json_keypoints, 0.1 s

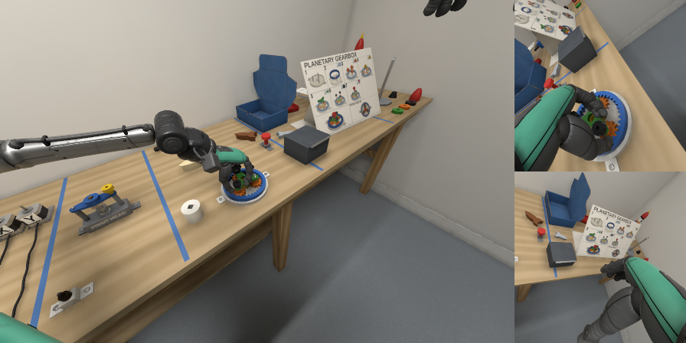R 519 -143 388, 1 1 -100, 99 16 1, 96, tips 15 -12 123, 21 106 124, 4 106 125, -13 107 122, -28 104 102. L 506 177 54, -1 0 -100, -82 57 1, 34, tips 15 -24 125, 24 -69 126, 10 -76 127, -10 -41 65, -21 -39 59. Base. Camera 203 22 386, 72 23 -65, 25 -97 -7
{"right": {"points": [518.3, -144.3, 508.0, 461.6, -152.5, 387.6, 576.2, -134.3, 388.4], "thumb": [15.0, -12.0, 123.1], "index": [21.1, 105.6, 124.2], "middle": [4.0, 106.3, 125.3], "ring": [-12.5, 106.7, 121.6], "little": [-28.1, 104.4, 102.2]}, "left": {"points": [506.7, 177.4, 174.1, 483.4, 192.8, 54.3, 527.9, 162.0, 53.9], "thumb": [14.5, -23.6, 124.5], "index": [23.8, -69.5, 125.6], "middle": [9.6, -76.0, 126.8], "ring": [-10.3, -41.0, 64.9], "little": [-21.3, -39.0, 59.1]}, "base": [0.0, 0.0, 0.000]}

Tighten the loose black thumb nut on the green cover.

{"right": {"points": [520.0, -142.1, 507.5, 463.3, -150.5, 387.2, 577.8, -132.4, 387.7]}, "left": {"points": [510.2, 181.5, 173.8, 490.6, 186.2, 53.9, 529.0, 178.9, 53.7], "thumb": [14.7, -23.7, 124.6], "index": [23.7, -69.4, 125.7], "middle": [6.6, -66.0, 124.8], "ring": [-10.3, -40.0, 65.9], "little": [-21.4, -39.5, 59.4]}}
